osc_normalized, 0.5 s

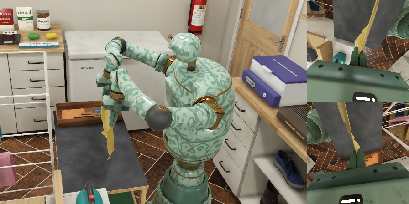R 457 -102 272, 18 -3 -98, 98 1 17, 2. L 460 115 271, 16 12 -98, -99 -1 -17, 2. Base. Camera 712 1372 1132, -28 -82 -50, -96 28 8

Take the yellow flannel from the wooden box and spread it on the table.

[0.246, 0.002, -0.002, -0.011, -0.097, -0.001, 0.99, 0.243, 0.004, -0.009, 0.070, -0.087, 0.010, 1.00, 0.000, 0.000, 0.000]
